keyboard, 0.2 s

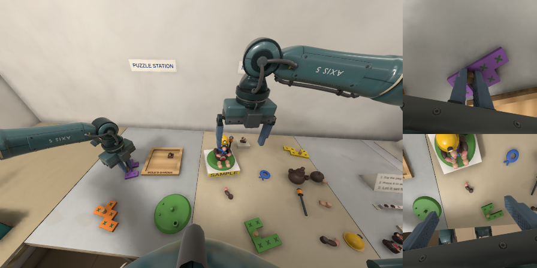R 110 251 286, 0 100 0, 100 0 5, 110. L -314 465 359, 1 100 0, 46 -1 89, 12. Base. Camera 489, 0 62 79, 100 0 0

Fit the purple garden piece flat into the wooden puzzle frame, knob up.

L> r12 x12
